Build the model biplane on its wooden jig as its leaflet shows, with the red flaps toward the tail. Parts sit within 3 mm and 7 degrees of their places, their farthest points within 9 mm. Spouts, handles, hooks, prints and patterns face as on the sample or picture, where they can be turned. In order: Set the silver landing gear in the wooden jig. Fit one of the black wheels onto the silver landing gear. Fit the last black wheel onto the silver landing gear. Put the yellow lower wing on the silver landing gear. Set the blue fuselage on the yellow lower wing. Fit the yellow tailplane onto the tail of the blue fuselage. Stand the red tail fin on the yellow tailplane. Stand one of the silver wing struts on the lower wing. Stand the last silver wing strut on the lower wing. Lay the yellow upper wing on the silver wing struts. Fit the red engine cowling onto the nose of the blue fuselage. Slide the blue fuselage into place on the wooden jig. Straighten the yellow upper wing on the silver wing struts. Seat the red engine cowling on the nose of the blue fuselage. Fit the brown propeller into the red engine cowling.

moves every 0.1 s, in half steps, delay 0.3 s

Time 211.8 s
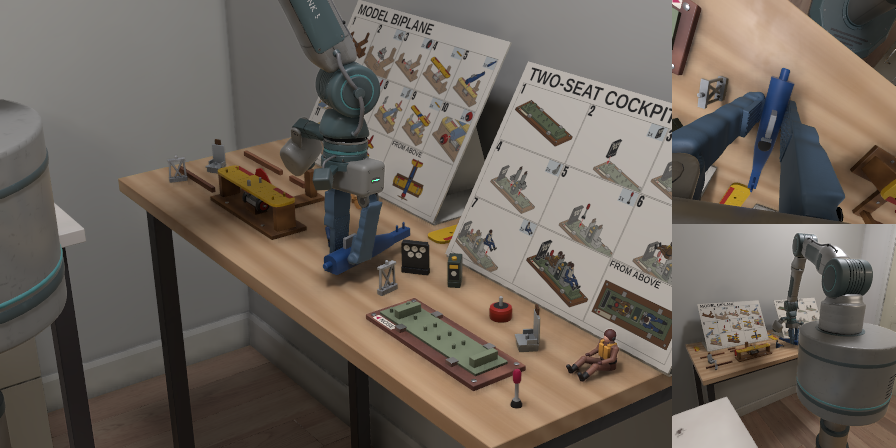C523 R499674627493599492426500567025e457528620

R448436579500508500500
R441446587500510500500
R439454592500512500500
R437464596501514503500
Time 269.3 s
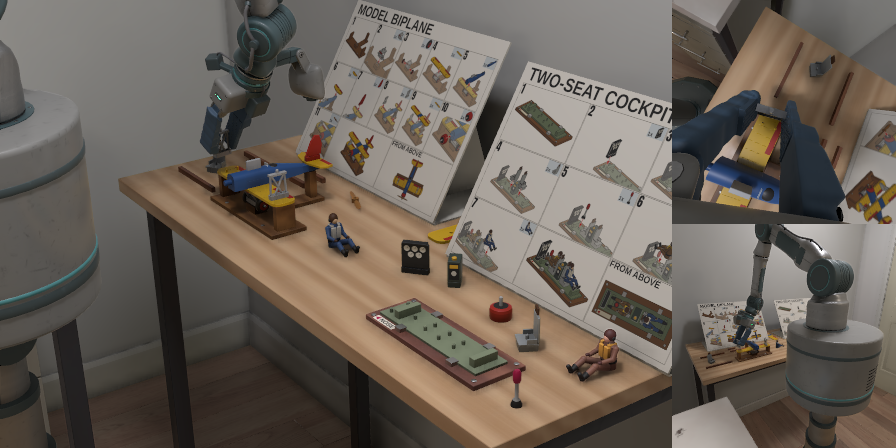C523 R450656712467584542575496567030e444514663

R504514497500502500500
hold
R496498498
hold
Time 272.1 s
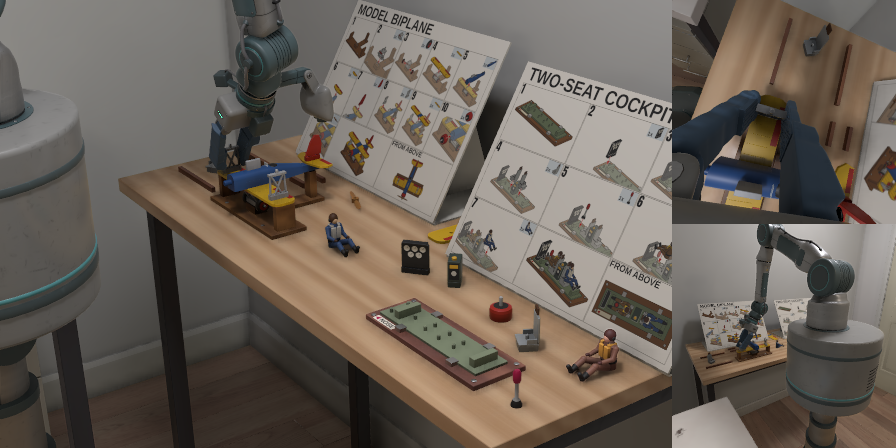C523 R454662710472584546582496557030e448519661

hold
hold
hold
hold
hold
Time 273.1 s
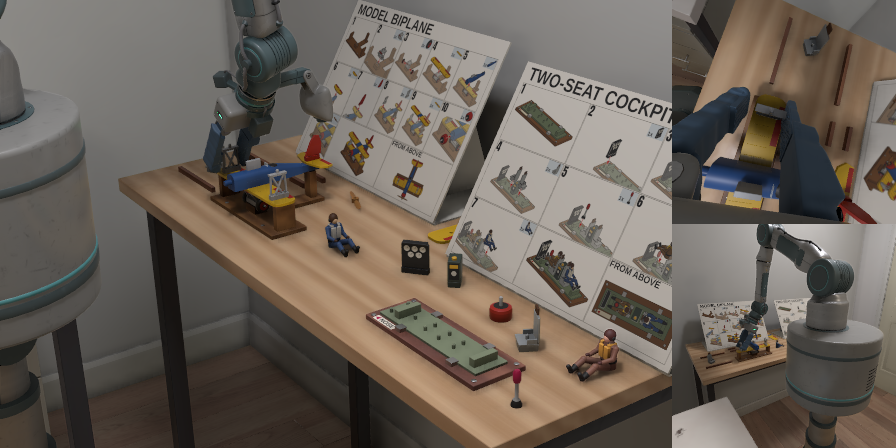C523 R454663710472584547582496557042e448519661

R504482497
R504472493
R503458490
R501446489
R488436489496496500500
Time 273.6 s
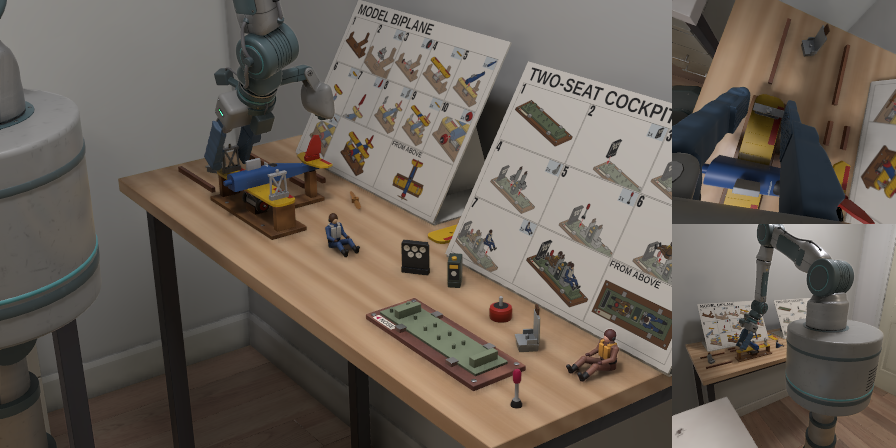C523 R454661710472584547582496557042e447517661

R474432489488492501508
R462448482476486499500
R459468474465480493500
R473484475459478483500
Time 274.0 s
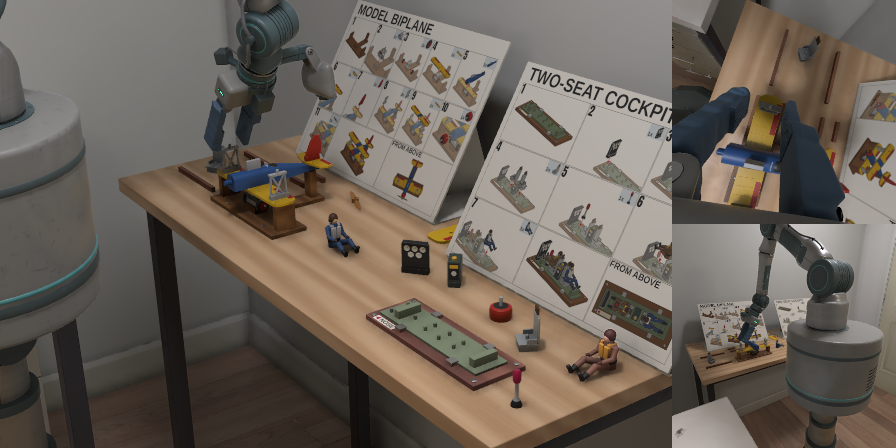C523 R454651708472585546582496557042e444508657

R490490479460478473500
R506492492467480465500
R517496507475484465500
R515512515484488469500
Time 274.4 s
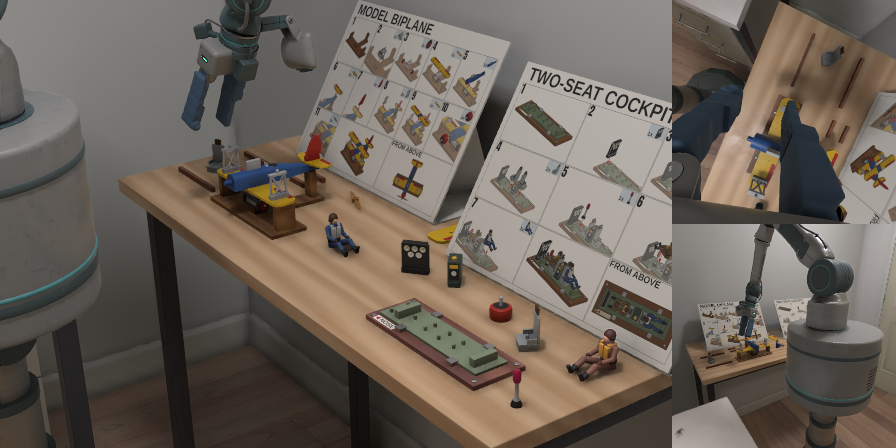C523 R447643703473594522574506567050e432499659

R510530516491490478500
R503540508498494487500
R497540501
R496524495
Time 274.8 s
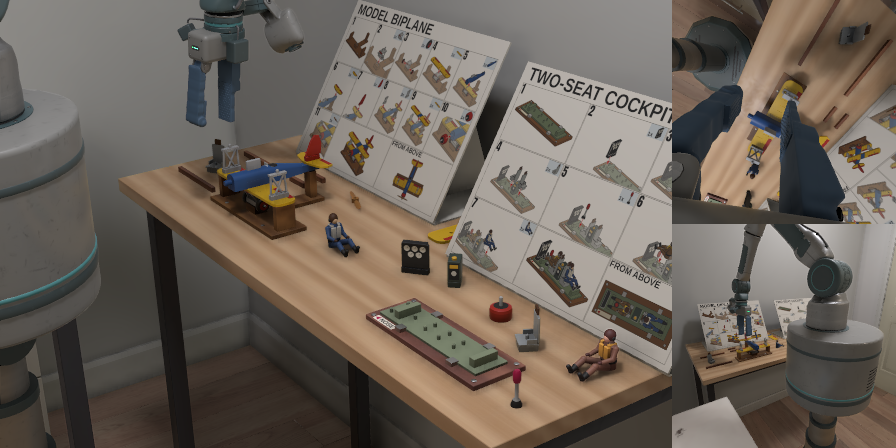C523 R450643703495600502567503574050e423497665

hold
hold
hold
R500506500
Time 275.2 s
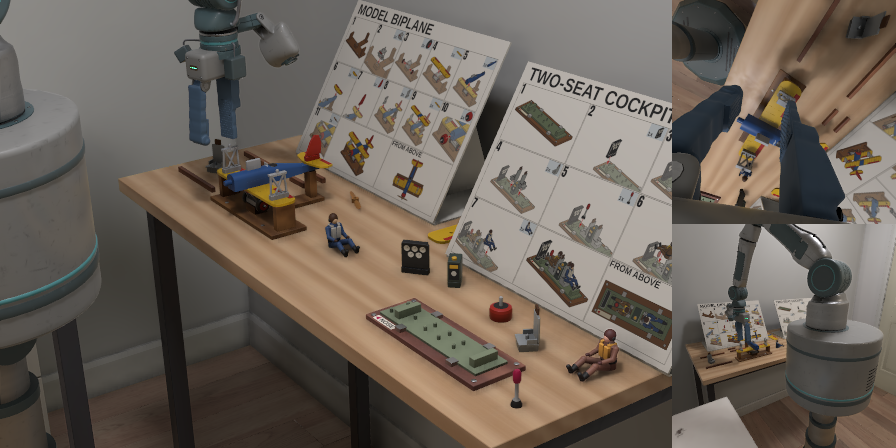C523 R450651705500600500565500576050e424502670

R500512500500502500500
R501512498
R501508498
R499506497
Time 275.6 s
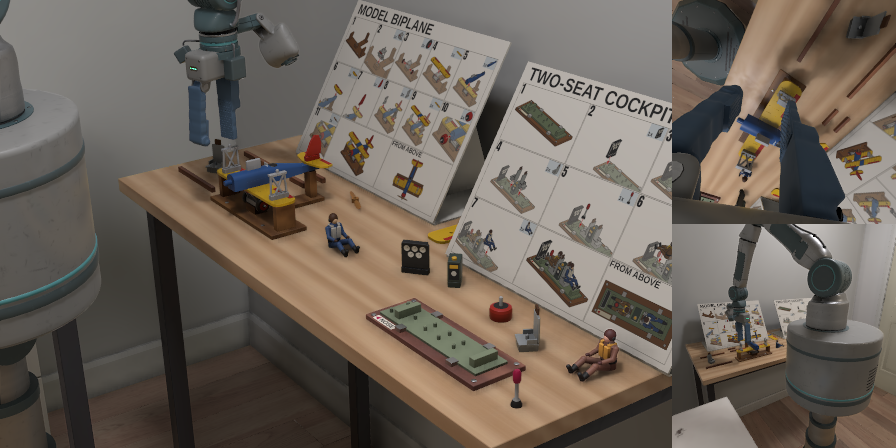C523 R450651704500600500565500576050e424502670

R498506499
R498510499
R498512499
R499516497
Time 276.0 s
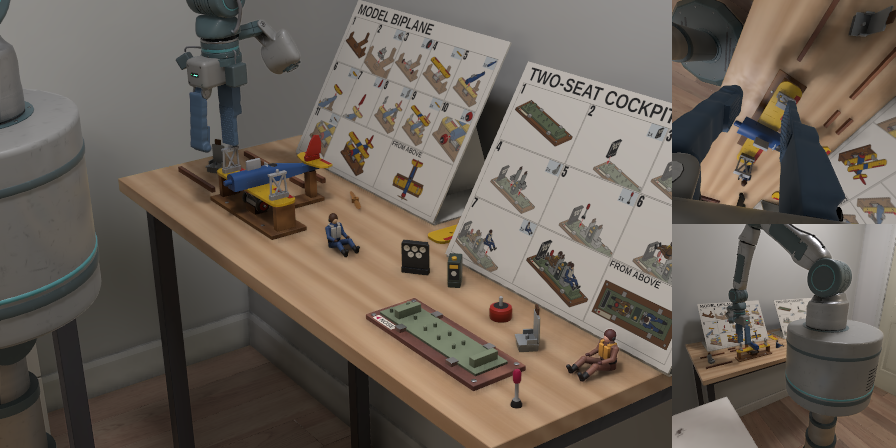C523 R450654705500600500566500575050e425504671

R499520497
hold
hold
R497510496
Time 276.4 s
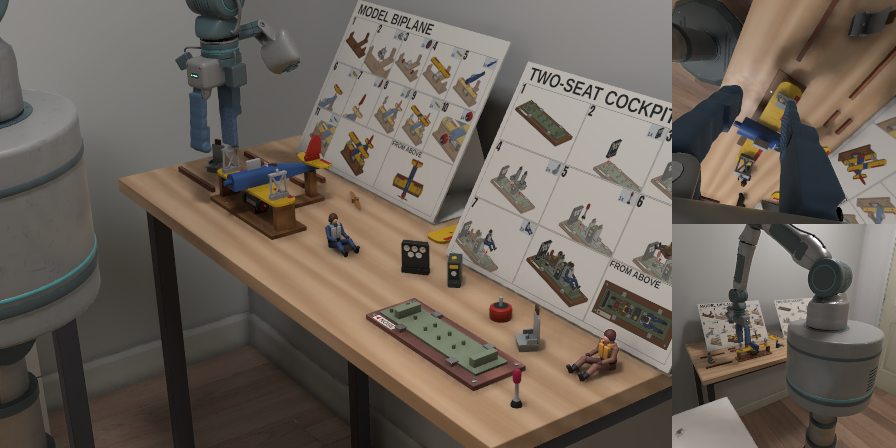C523 R450654705500600500566499575050e425505672

R497500496
R499486497
R498472499
R497454496503498499500
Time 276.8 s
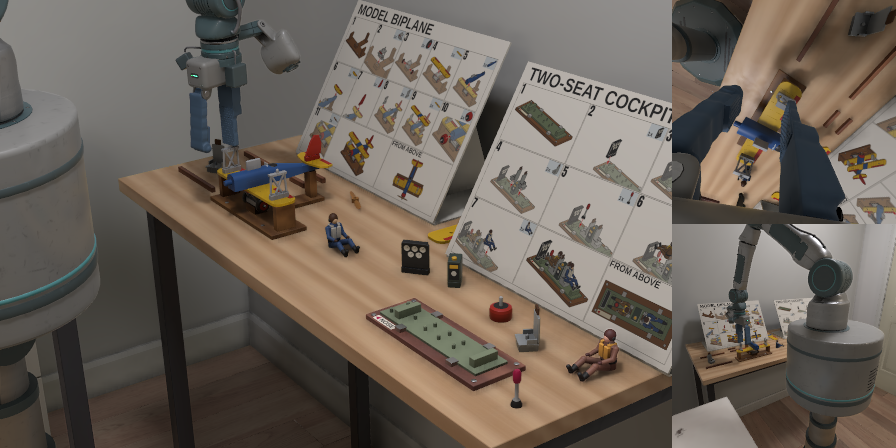C523 R450654705500600500566500575050e425505672

R502444496505496498500
R525442491507496499500
R556448484512494499500
R585464474516490499500
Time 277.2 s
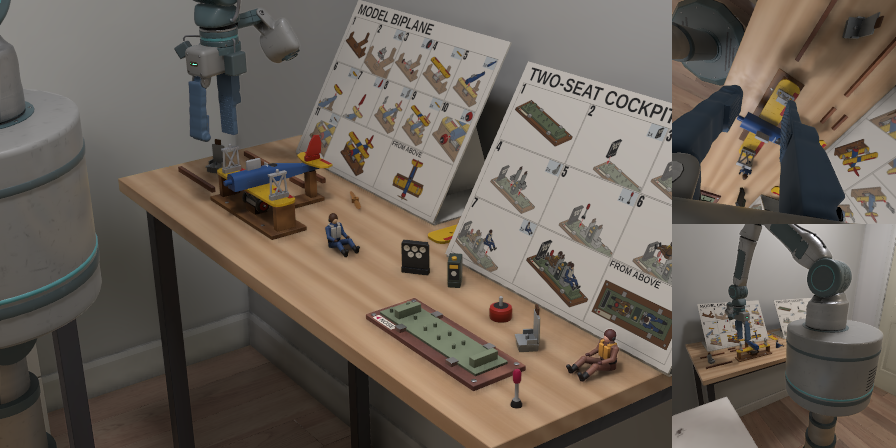C523 R450647705500600501565499576050e423501669

R603476470520486497500
R609486469521482495500
R604492468518480491503
R598494472518476487500
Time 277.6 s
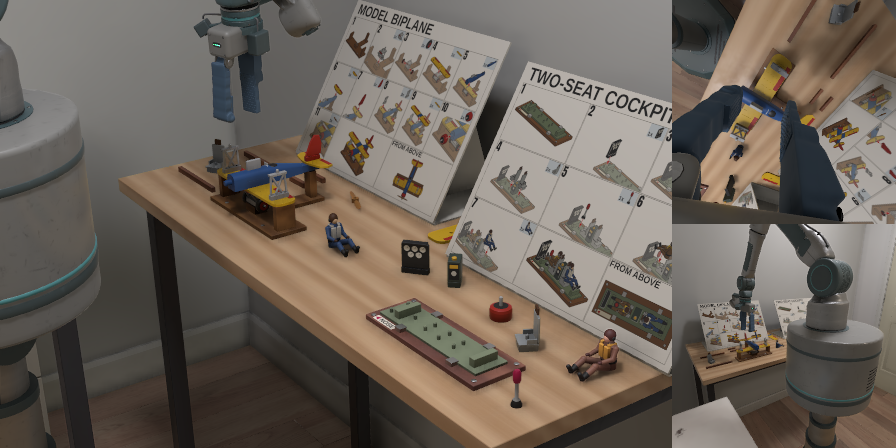C523 R464638701501599511560491579050e426494659

R593494474518474482500
R588496474516472479500
R585498474512472477500
R584498476511472474500
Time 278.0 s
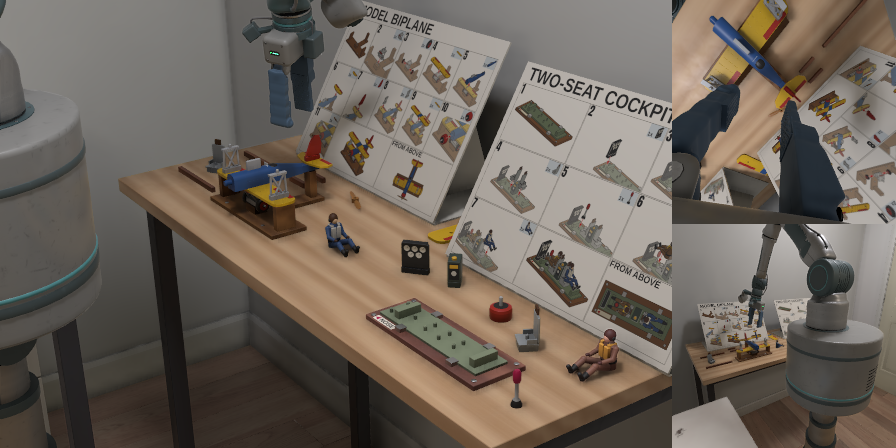C523 R486637695505597526546475585053e437496649

R584498476509472473500
R583502475507470470500
R584502476503470468500
R585504474500472466500
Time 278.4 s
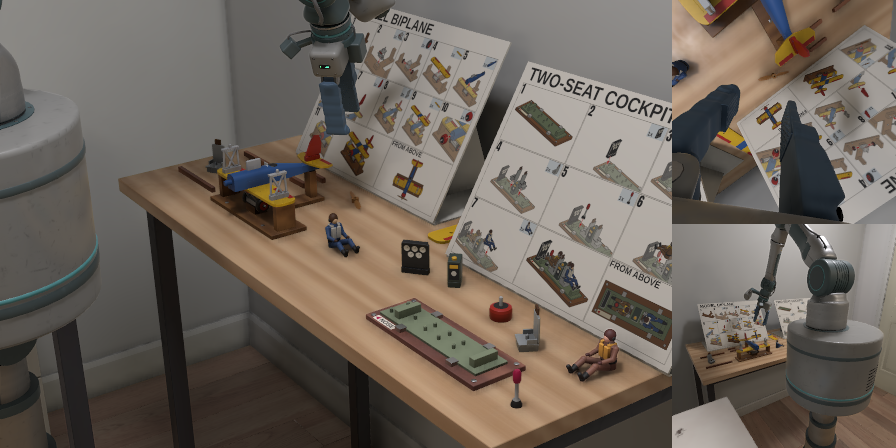C523 R503636691513593535526462589053e445500642

R587504475499472463500
R588510474495474461500
R591514473491474461500
R593524472488474462500
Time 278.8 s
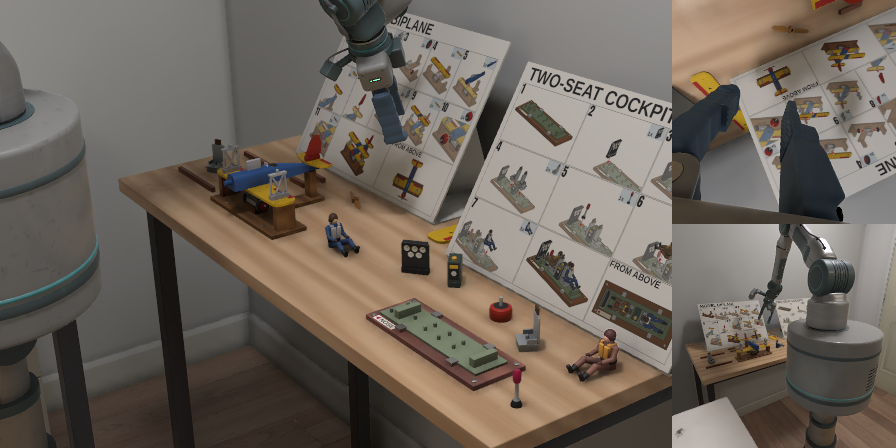C523 R522637685525587542498457590053e452506637

R593538472485474463500
R578562475484476467500
R559580481483478473500
R532586490485482481500
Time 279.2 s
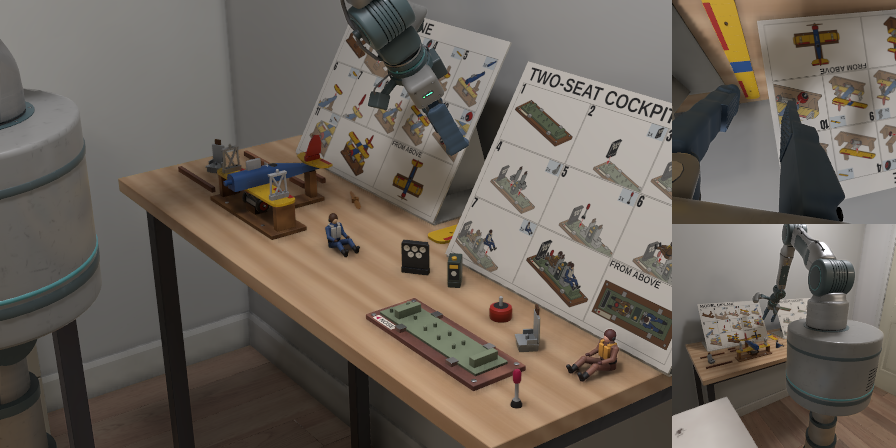C523 R544642679541580544466469589053e460515633

R511578497489486487500
R497564501492492494500
R495548502
R496524500
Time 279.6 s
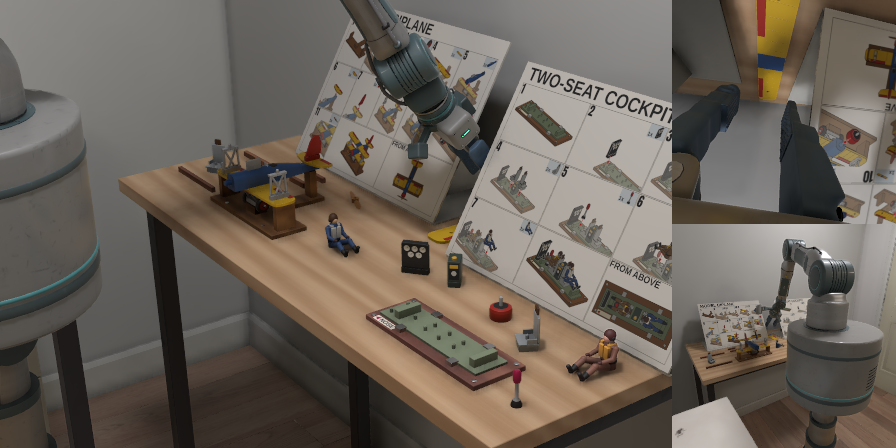C523 R556659675548577541449486585053e468532632

R496506500
hold
hold
hold
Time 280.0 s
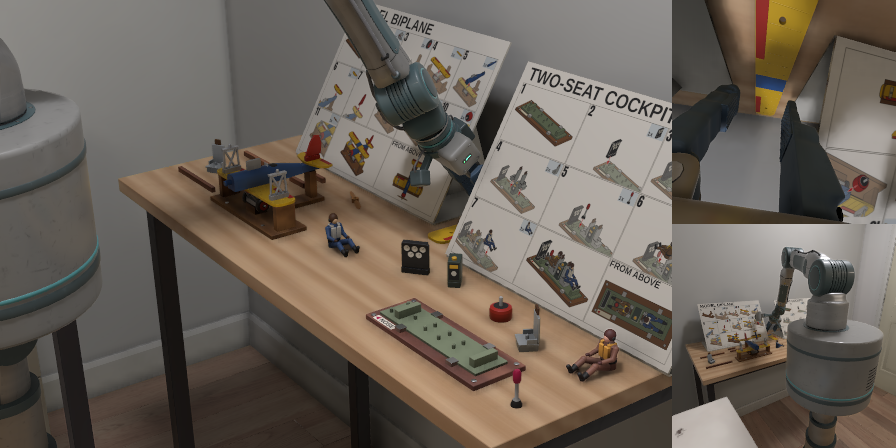C523 R556668675548578541447489584053e471541633

hold
R496496500
R493496501
hold
R496496500
hold
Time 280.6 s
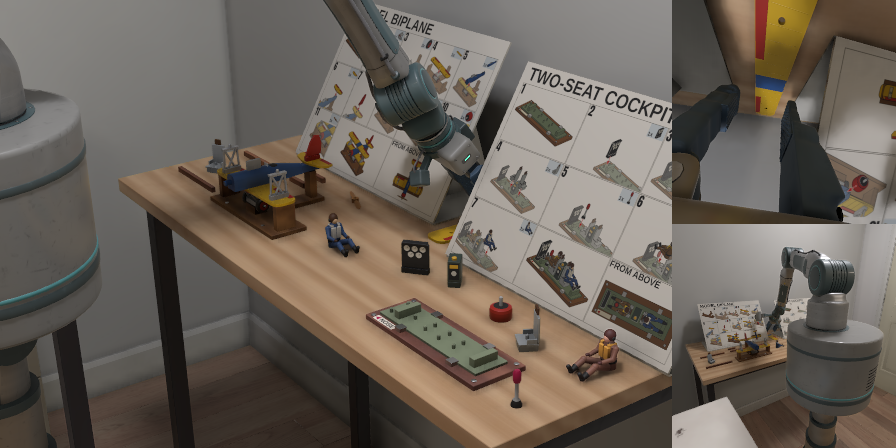C523 R556668675548578541447489584053e471541634

hold
R496508500
R496518500
R496526500
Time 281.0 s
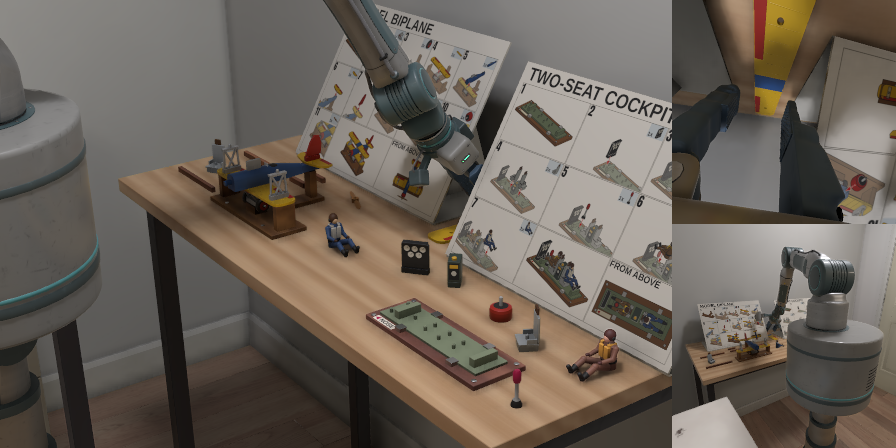C523 R556668676548578541447489584053e471541634

R498526499499498497500
R496522498
R496516498500500500493
R496508498
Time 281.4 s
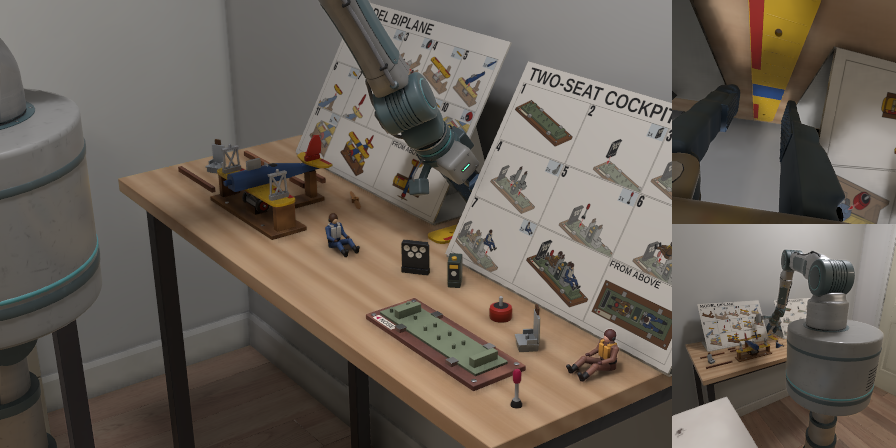C523 R556672676548578541447489584053e471544634

R496506498
R496502498
R496500498
R496500498
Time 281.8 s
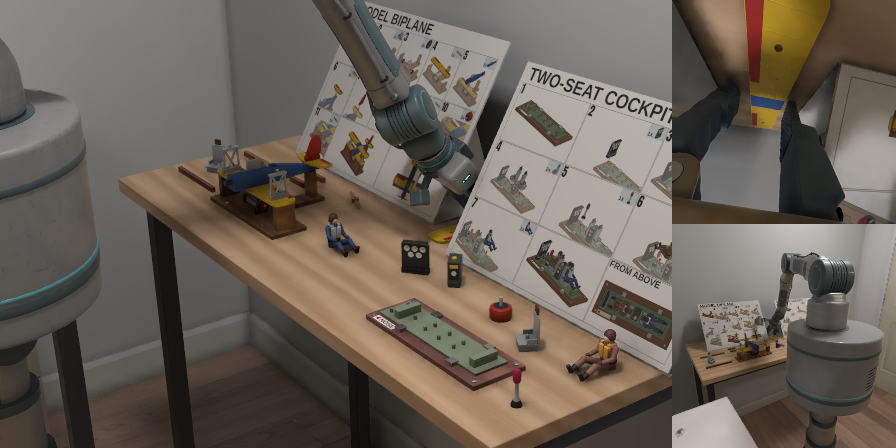C523 R556676675548578541447489584053e472548634

hold
hold
R496500498500500500492
hold
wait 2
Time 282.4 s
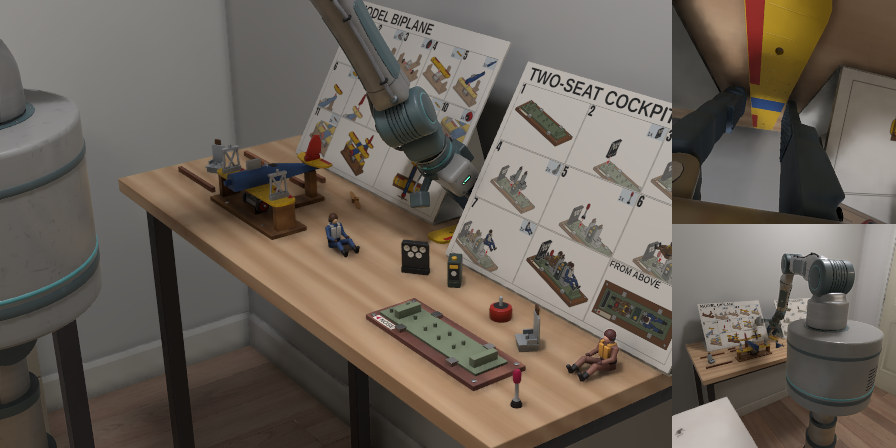C523 R556677675549578540447490584046e472549634

hold
hold
R495496502500500500496
R495490502
R497480501
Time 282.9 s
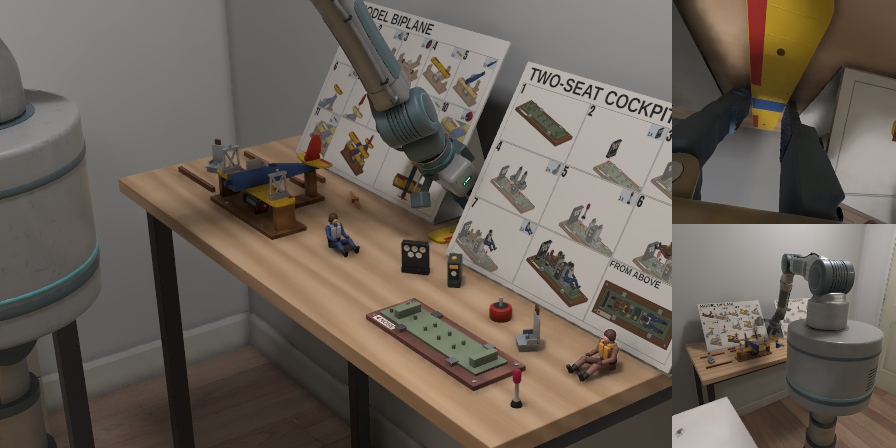C523 R556677675548578540447490584041e472549634

R498470499
R496458498
R494444499
R496426500
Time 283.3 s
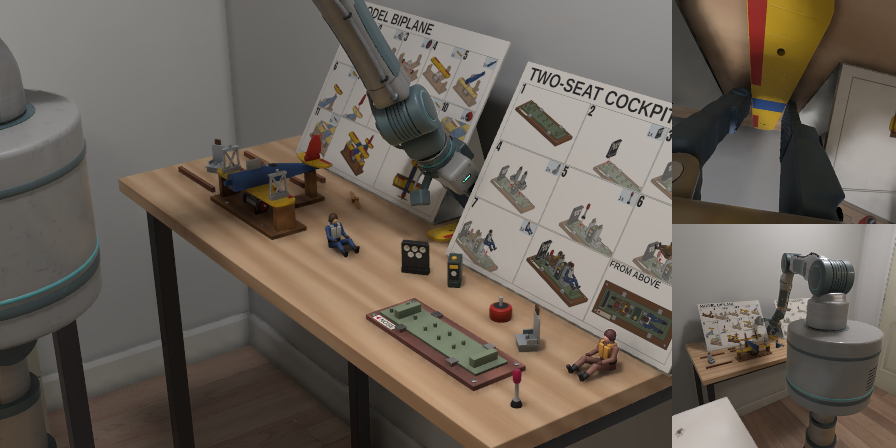C523 R556675675548578540447490584041e472548634

R495412502
R496396500
R492386498
R488380494
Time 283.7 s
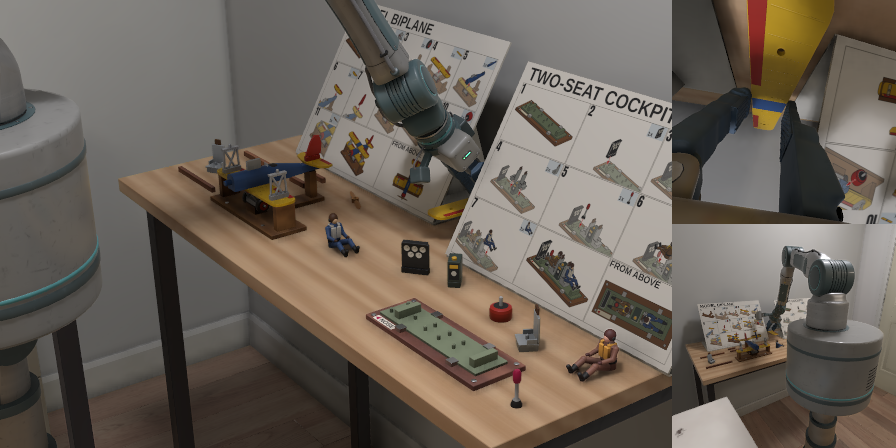C523 R556664675549578540447490584041e470538633

R479384489500498500500
R461394480500492500500
R442406472500484500500
R423426462502472501500
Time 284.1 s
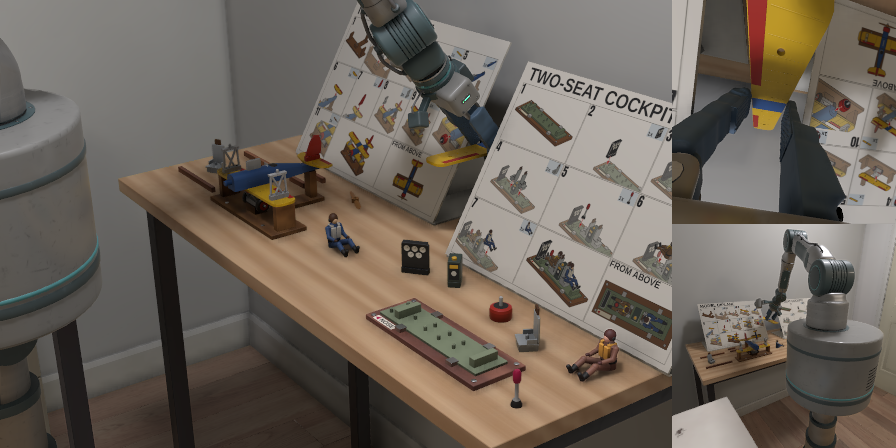C523 R555641675548578540447490584041e463520631

R404446455501462503500
R392464453499452502500
R383478455499446502500
R378488461501442503500
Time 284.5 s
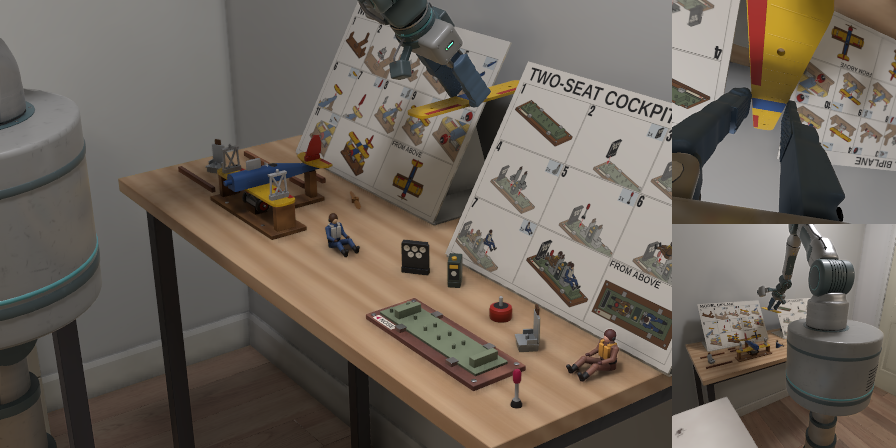C523 R547623670546577544440490579041e453502624

R373494470501440503500
R372496486499438502500
R372498499499436502500
R374500513499436502500
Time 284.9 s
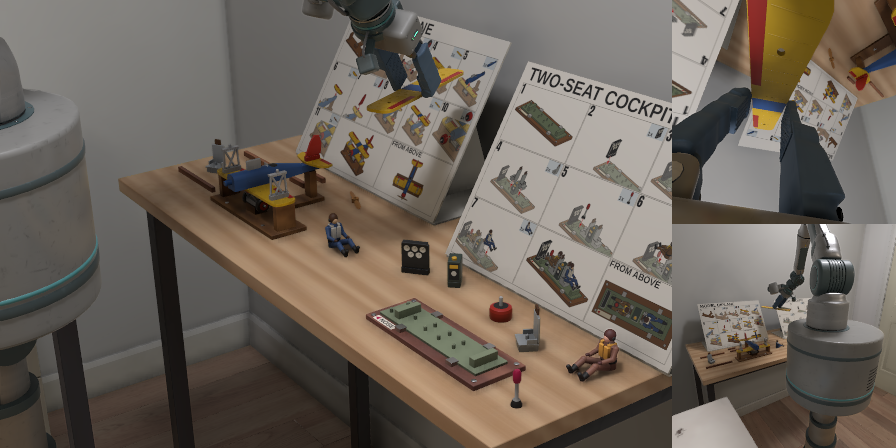C523 R521616659525577558414490550041e446492615

R375502528499436502500
R379502543499438502500
R380504553501440503500
R384508559501444503500
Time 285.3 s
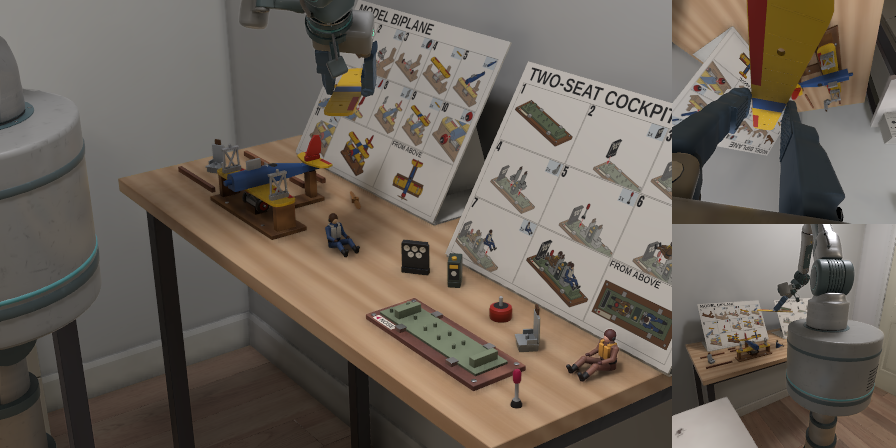C523 R495616658497578562401491508041e442489613

R394514562501450503500
R402528562501460503500
R415548555500468500500
R441572539500482500500
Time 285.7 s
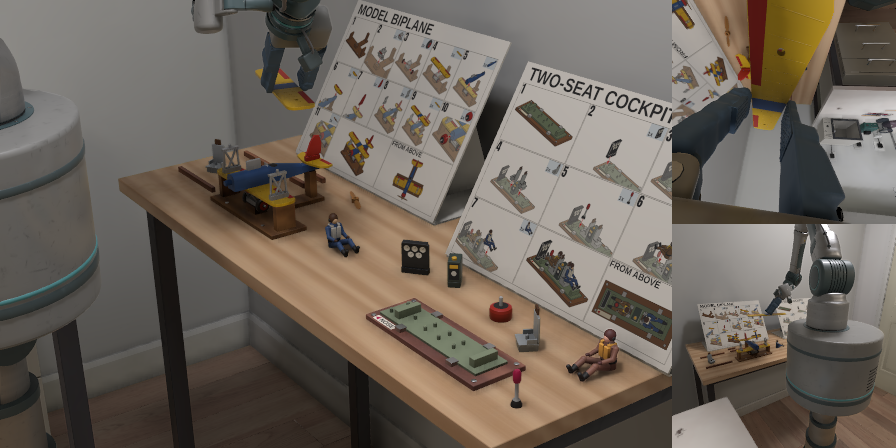C523 R471617669471578555407490466041e440487621

R467590521502492501500
R487590507
R496578500
R498562499
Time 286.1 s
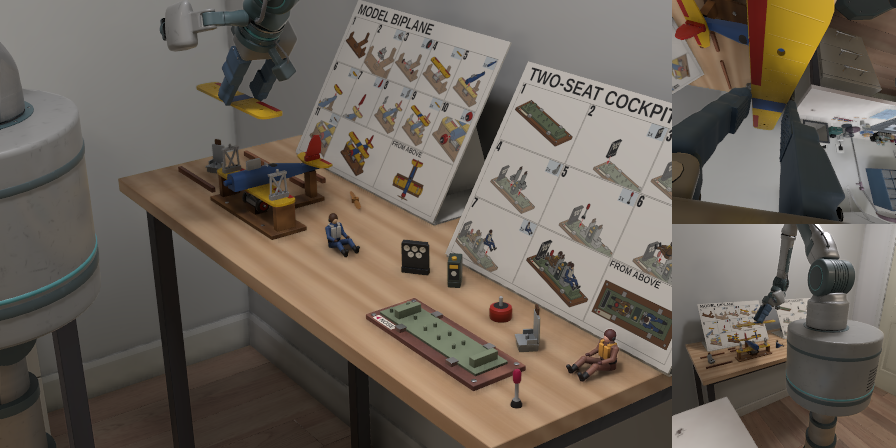C523 R455625679459579547417489445041e442493634

R496548498
R498526499
hold
hold
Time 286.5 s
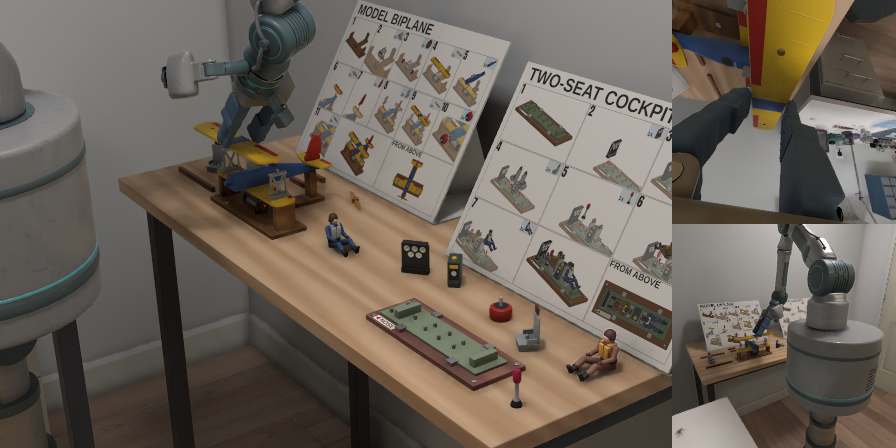C523 R453645681458578547418489444041e452506639

hold
R496498500
hold
R501498503
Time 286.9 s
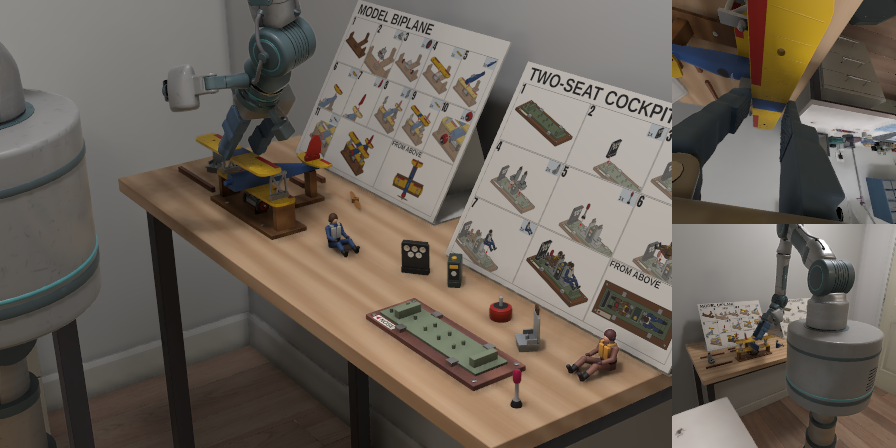C523 R453649681458578547418489444041e454509639

R510498507
R516498513499500497500
R518500514
R518502514
R514504512
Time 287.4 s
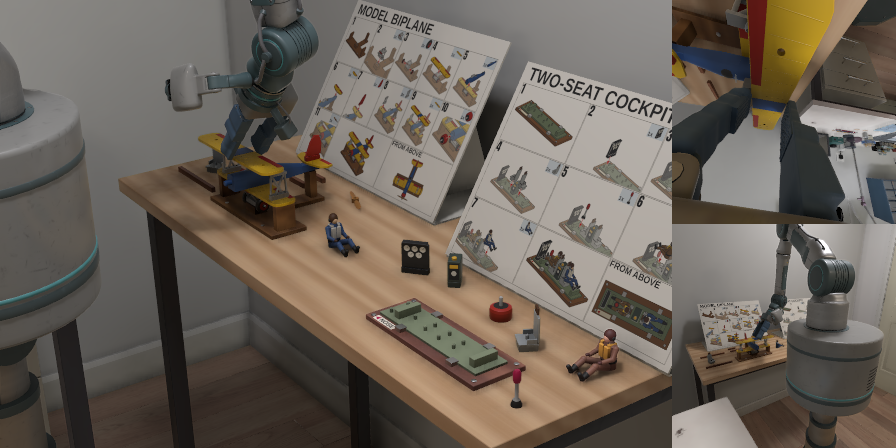C523 R454649682458578547418489444041e454509640

R510504507
R503504504
R499504502
R497504501
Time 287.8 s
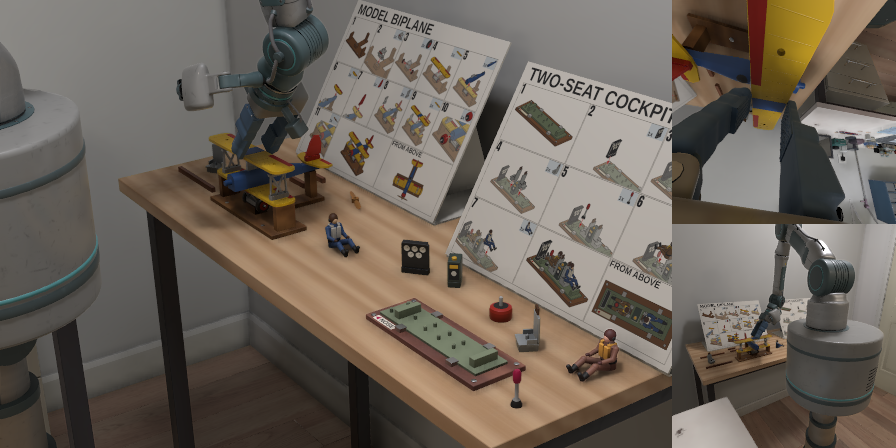C523 R458650685459579546418490444041e454511641

R498504499
R498506499500502500500
R496508498
R496508500
